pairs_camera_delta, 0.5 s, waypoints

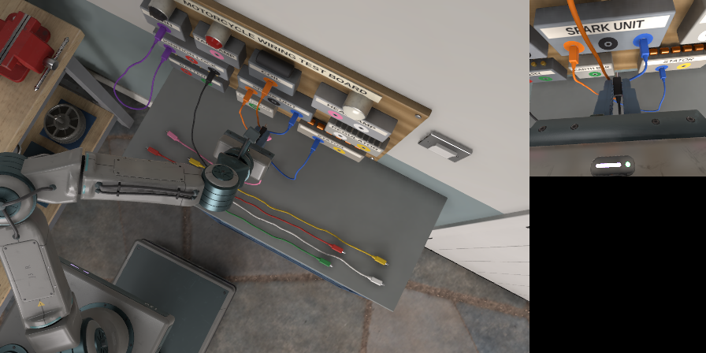R -9 -92 1122, 35 -50 79, 88 47 -8, 12. Base. Camera 1335, 0 -16 -99

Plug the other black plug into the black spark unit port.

position x=-9 y=+121 z=+3 rotation rx=+0.6 ry=+3.0 rz=+16.5 grip=-12 | base forward=+0 left=+0 turn_left=+0.0
